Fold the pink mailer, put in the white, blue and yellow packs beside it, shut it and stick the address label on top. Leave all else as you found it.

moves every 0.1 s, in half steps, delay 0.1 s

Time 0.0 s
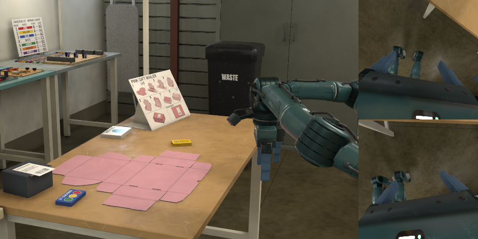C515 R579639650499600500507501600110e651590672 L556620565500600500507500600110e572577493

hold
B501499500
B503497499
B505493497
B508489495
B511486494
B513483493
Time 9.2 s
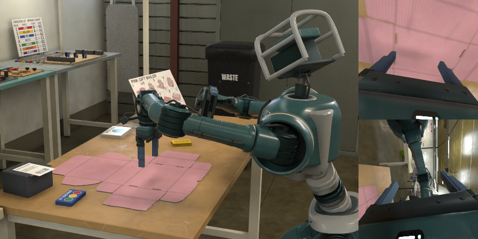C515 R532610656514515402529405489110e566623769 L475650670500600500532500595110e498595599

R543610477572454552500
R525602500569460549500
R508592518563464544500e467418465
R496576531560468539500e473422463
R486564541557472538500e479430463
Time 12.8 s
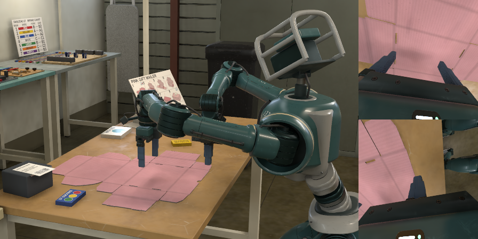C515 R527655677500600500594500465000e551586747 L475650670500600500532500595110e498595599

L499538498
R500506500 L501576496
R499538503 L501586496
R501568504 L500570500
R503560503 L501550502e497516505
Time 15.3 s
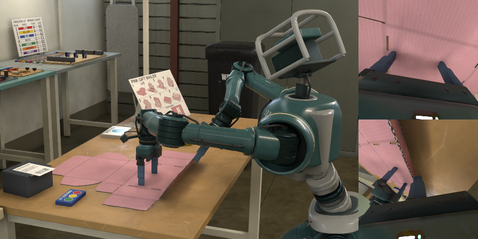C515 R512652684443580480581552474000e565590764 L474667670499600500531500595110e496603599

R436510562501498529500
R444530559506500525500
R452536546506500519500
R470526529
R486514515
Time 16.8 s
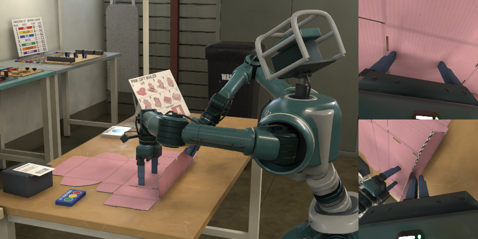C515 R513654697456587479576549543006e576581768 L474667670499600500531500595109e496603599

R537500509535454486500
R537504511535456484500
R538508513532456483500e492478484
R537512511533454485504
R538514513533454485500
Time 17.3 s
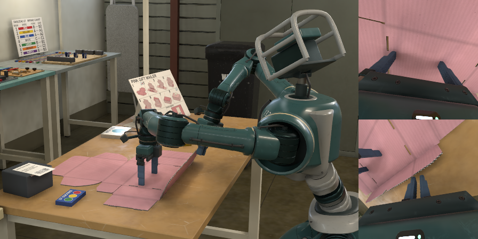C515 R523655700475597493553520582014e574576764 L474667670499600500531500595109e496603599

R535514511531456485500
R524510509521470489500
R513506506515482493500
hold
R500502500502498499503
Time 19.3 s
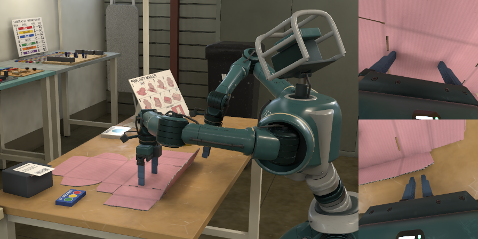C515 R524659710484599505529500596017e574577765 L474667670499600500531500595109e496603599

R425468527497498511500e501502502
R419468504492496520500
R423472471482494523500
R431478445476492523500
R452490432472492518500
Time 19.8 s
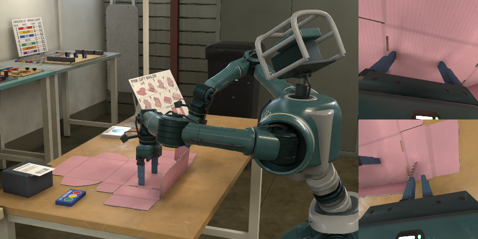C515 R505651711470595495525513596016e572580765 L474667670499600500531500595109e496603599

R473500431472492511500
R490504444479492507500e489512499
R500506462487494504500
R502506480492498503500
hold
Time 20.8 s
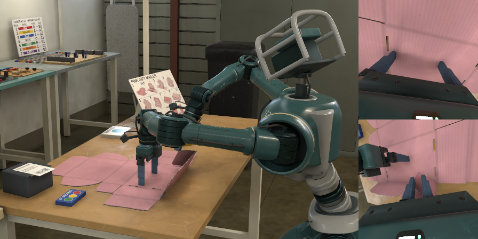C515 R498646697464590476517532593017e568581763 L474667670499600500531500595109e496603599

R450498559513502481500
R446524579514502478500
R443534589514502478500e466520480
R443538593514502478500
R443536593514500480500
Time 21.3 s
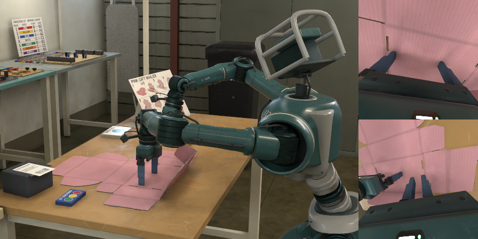C515 R484648715481597486523518596017e559586757 L474667670499600500531500595109e496603599

R443536593516500480500
R444536591516502480500
R453530575513502483500
R466522556511502488500
R479512532
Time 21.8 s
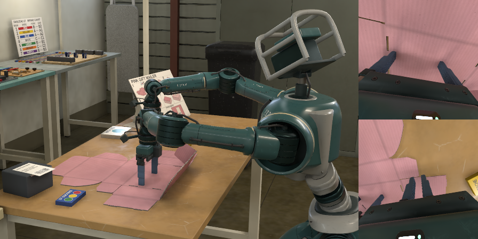C515 R472656737499600498525503597017e546597744 L474667670499600500531500595109e496603599

R491506511504500499500
hold
hold
R503542501
R508574504
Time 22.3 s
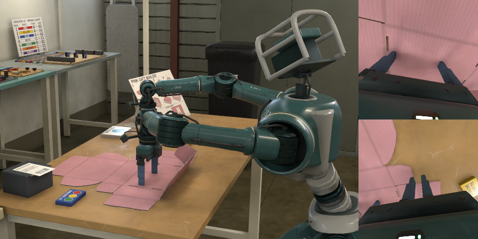C515 R470657739500600500525500597017e545598744 L474667670499600500531500595109e496603599

R507566502
R500532500
R498518501
R497514499
R495510491
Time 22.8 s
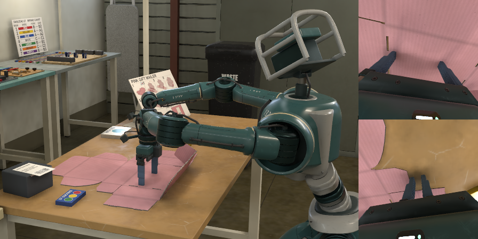C515 R472669740500600500525500597016e546602746 L474667670499600500531500595109e496603599

R494508483
R494504483
R495496491501500502500
R494484489503498516500e521470525
R495468485503498528500e541452545
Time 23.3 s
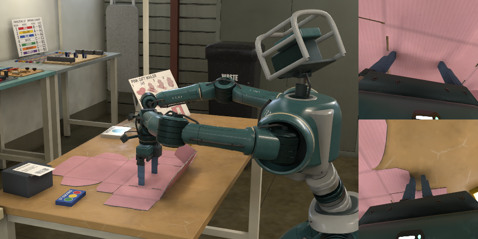C515 R471668739498600502526498597015e547600747 L474667670499600500531500595110e496603599

R494456475491502530500e543458547
R490454463476504523500e536478537
R488462451465502510500e515500518
R485474442461500498500
R483488438461496490500
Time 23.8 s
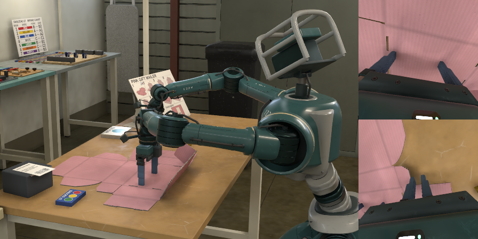C515 R469657732479597488528518594016e553595754 L474667670499600500531500595110e496603599

R481492443462494487500
R482496445463492491500
R481504443464494499500
R481518443464498506500
R482530445465500508500
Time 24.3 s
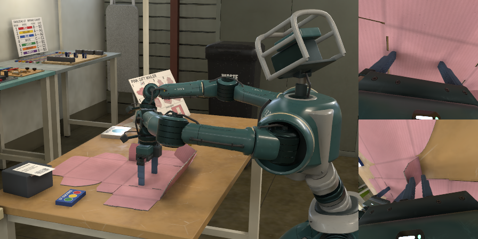C515 R465656716486588455525547585016e547605749 L474667670499600500531500595110e496603599

R484532459475500506500
R489528472487500504500
R493516485
hold
hold
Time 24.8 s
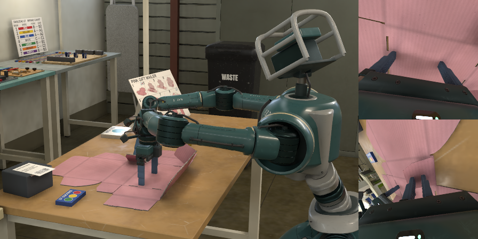C515 R463662708482579441522561576017e546612749 L474667670499600500531500595110e496603599

R504500501
R535490503504500499500
R569478504508500497503e551456565
R578480512513498496503e554454560
R562490521518498492514e540464537
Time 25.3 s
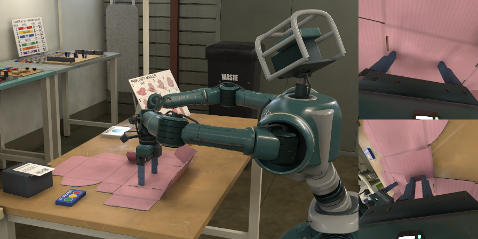C515 R473658709483582445523558578020e555605759 L474667670499600500531500595110e496603599

R546500531523498492500e526466521
R542502537523498492520
R541504539523498492500
R541504541525498492521
R541504541525500492500
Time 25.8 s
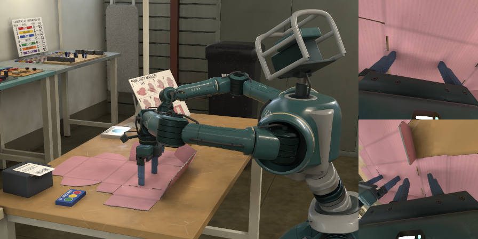C515 R486657718489592463524539589053e562597764 L474667670499600500531500595110e496603599

R539502540523500492522
R539504542523498492500
R542504543525498492522
R542502543525498492500e521472506
R539502542525498492522
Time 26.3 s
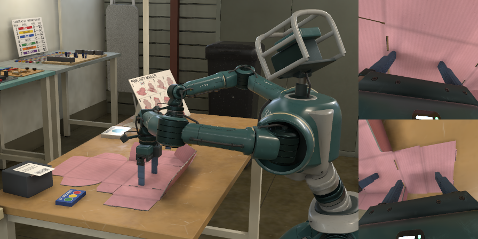C515 R497658729495599485525516595092e568591767 L474667670499600500531500595110e496603599

R530502534519500494500
R520502523513500496500
R510502511
hold
hold
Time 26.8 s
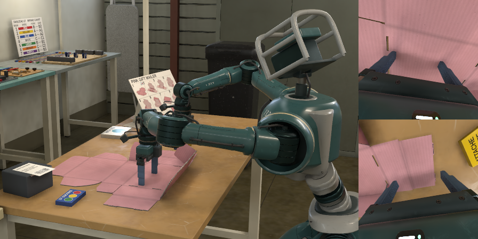C515 R504657735499600497525503597110e571588768 L474667670499600500531500595110e496603599

R496540499501498497500
R494572500
R496566499
R497534497
R494514487
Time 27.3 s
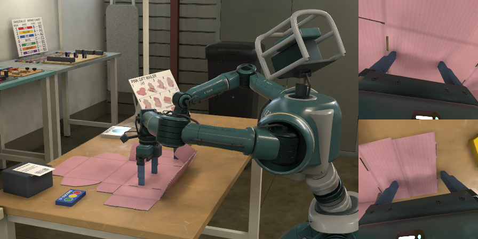C515 R503668735500600498524502597110e568593768 L474667670499600500531500595110e496603599

R493512479
R494506481
R496498489498500501500e499492496
R497484491498500513500e517484507
R496470489498500526500
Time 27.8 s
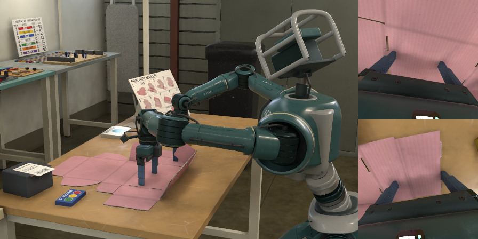C515 R503668734499600499525501597110e569591767 L474667670499600500531500595110e496603599

R496460487493500530500
R495458485486502526500
R493458485475502521500
R493454485467502515500
R494452487464502512500
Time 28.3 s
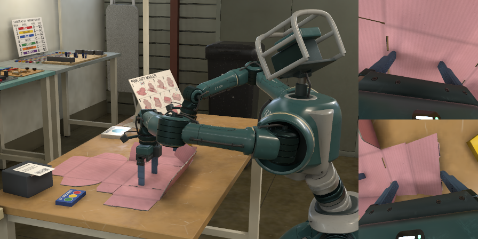C515 R502657732476596489525517595110e581591775 L474667670499600500531500595110e496603599

R494452487461502511500
R492458488459502510500
R492468490460500507497
R494480489466494499500
R494492487473490490485e487512498
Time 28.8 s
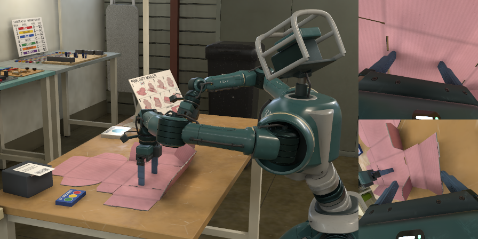C515 R501647730469585458524550583107e588597779 L474667670499600500531500595110e496603599

R493504485483488487500e472504491
R492512484491490486478
R492520484498492488500
R492524484504492488478
R495520485513496489500
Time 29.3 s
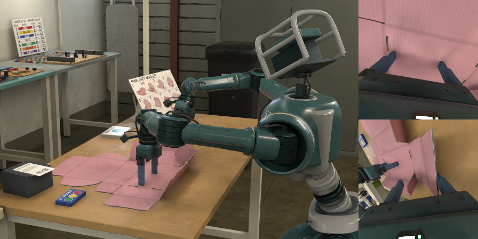C515 R500649726483583447523555580072e580598776 L474667670499600500531500595110e496603599

R493510485520500491479
R494502483527500491500
R493500479531500492479
R492492471533498491500
R488486464533498491481
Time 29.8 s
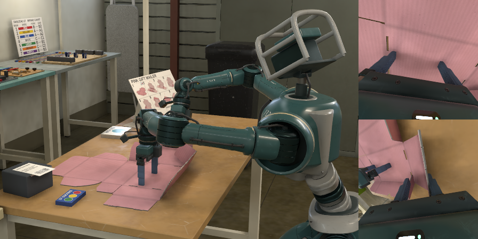C515 R499649722491594468526534591034e571590768 L474667670499600500531500595109e496603599

R486480458532500489500e450450439
R483480451528502490492e450452432
R483486451521500493500
R486492458514500497500
R491498473
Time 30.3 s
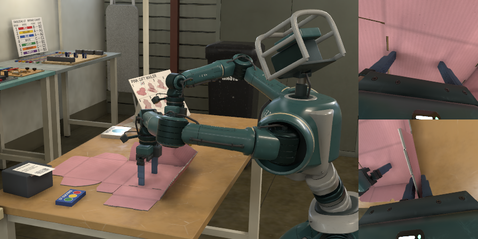C515 R496644710499600492527508596016e559580753 L474667670499600500531500595109e496603599

R495500491
hold
hold
R505482528484500503500
R513462557471500508507 L505520496
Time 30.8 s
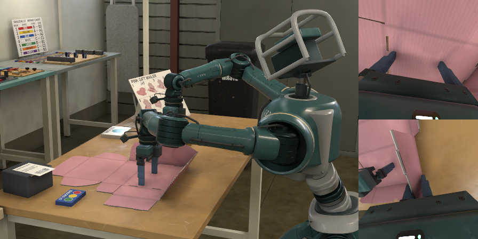C515 R495644708498600493527507596016e560580755 L474667670499600500531500595109e496603599

R519454574463500510500 L517486488
R519458574463498510516 L530448477500500500487
R520462573465500510500e570530559 L542422469504498505500
R519468568469500508514e559526543 L556426458502498506472
R500490525487500504500e517510513 L560438452502500506500
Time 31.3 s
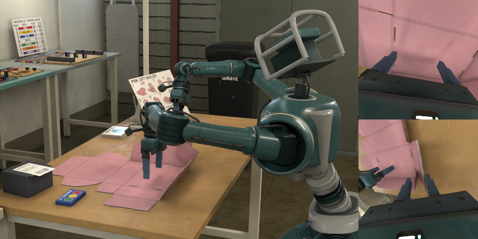C515 R500632727489591461525541588039e579588773 L482656665497600501531500595097e498596589

R480514479508500497513 L561442448502500506475
R464538443521500493500 L561454444501498504500e523468442
R457556430523500492513 L561466437499498504478
R456564424523500494500 L562482428500498506500
R456562424523500494513 L559498423502498506478
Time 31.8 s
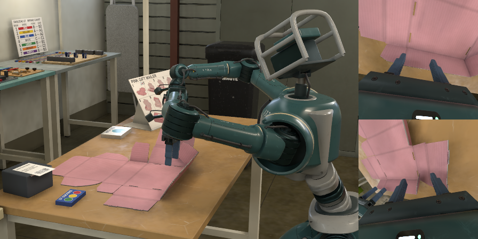C515 R493640718492595470526531591067e564586762 L498643650491600503530500595054e504590571

R455562422523500494500 L549514425501498504500
R456564424523500494514e423504408 L532530432501498504481
R456562424523500494500 L503554446501498504500
R458560425523500494514 L480572460502498506489
R463562439520502496500 L473562475
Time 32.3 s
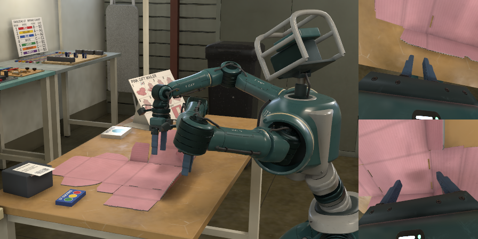C515 R481657697498600492527509596094e544589737 L505652632486599504528500596020e512598554

R471562453514502497506 L479540488
R485552473 L488518496e503502495
R496538493502500499500 L489504497501500502500
R499524503 L465486497
R499526503 L434474499501500502500
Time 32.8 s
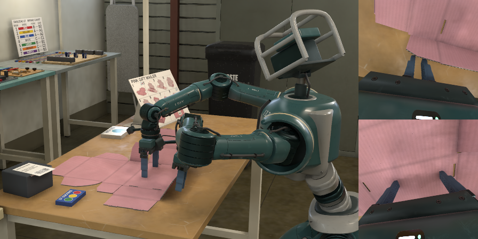C515 R476668689501600501528499596104e538596726 L501659630484599505528500596017e513600552

R499528503 L423468515506500506500
L428470537513502513500
L445474563525504513500
L465480579534508508500e491498516
L490488584534510501500
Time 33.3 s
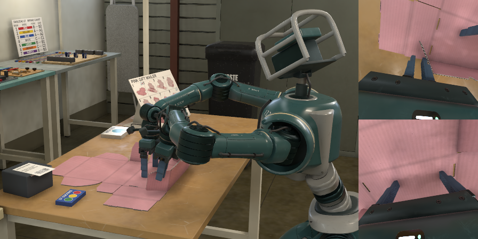C515 R476668689501600501528499596104e538596726 L484651639477596519530489595016e510599555

L512496578532510495500
L520504559525508494500
L520508535515504495500
L512506517507502496500
hold
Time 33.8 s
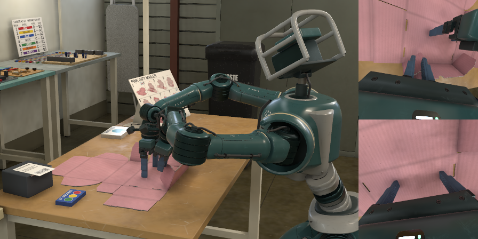C515 R476668689501600501528499596104e538596726 L488650654481590540536468588016e508601558

hold
L494498502
L482468508497500499500
L467442513495500497500
L445462500487500494500
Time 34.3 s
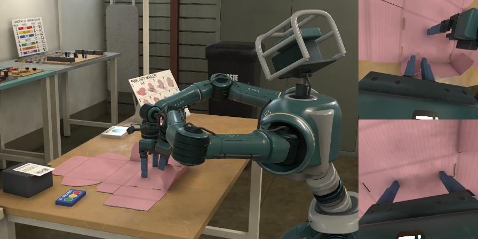C515 R476668689501600501528499596104e538596726 L486645655483590540536468588017e507599561

L427498476480498490500
L413524462475498489500e486498528
L403534457476500491500e484498535
L402538455476500491500
L402536453475498489500
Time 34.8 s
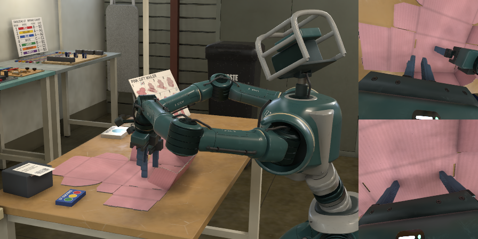C515 R476668689501600501528499596104e538596726 L465647647490597522533482593017e503598570

L402536453475498489500
L404536454476498491500
L417532460481498494500
L437524470485500494500
L465516484491500497500
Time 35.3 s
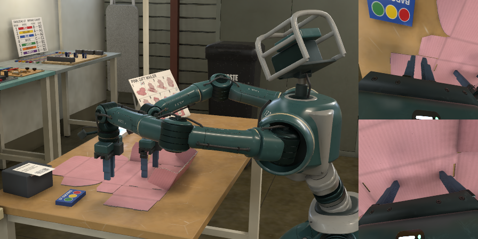C515 R476668689501600501528499596104e538596726 L442655635500600503531497595017e498602586

hold
hold
hold
hold
hold
L494506500
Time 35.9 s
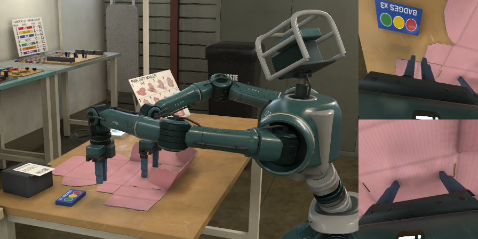C515 R476668689501600501528499596104e538596726 L439656634500600500531500595017e497602587

L492508501
hold
hold
hold
L498540501500502500500
L499572503500504500500e496524499
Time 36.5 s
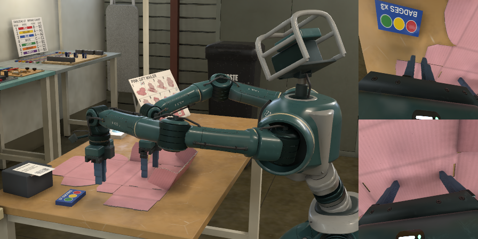C515 R476668689501600501528499596104e538596726 L439657634500600500531500595017e497604588

L498566501
L497534503500502500500
L499514511
L501506516
L501502515
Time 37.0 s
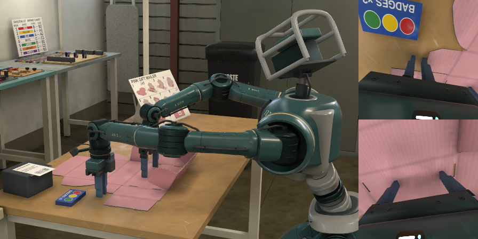C515 R476668689501600501528499596104e538596726 L439667635500600500533500594016e497607588

L499496511503500501500
L500482513507500515500
L501470515513500527500
R500528500 L506458523524498521500
L510456535532496506500
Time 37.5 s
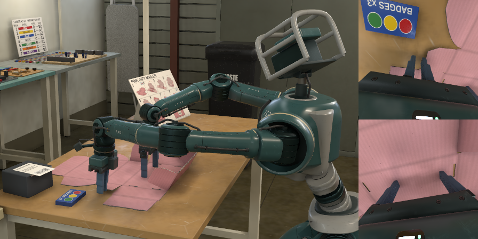C515 R476668689501600501528499596104e538596726 L439663636486599505532500595015e499604579

L514460548532498489500
L517474556530500477500
L519488561528504470500
L515492556523506469500e491514541
L515498558526508472500e492512539
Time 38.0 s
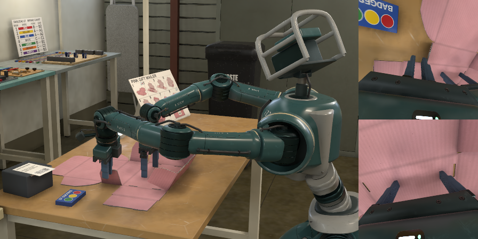C515 R476668689501600501528499596104e538596726 L443654649501595531528470591016e498606583

L515506558530506477500e492524528
L515520558532502483500
L515530556534500489500
L510532543525500492500
L507526527513500496500
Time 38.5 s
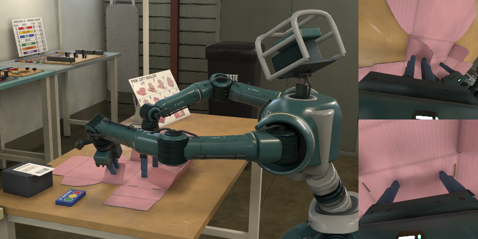C515 R476668689501600501528499596104e538596726 L448658663517581556524442578017e497615586

L503516516
L500508506502500499500
hold
L503502497
L532488475494500502500
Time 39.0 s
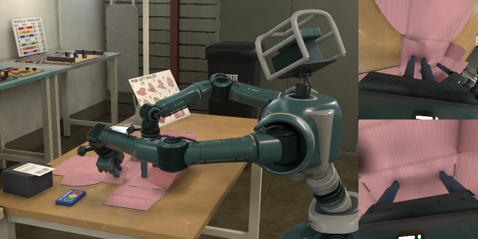C515 R476668689501600501528499596104e538596726 L449660666518579559524438575017e497617586

L561476450489500504503
Re500512506 L556480441484500503500e521468423
L535494446480502504514
L518500447477502506500
L513502445475502506521
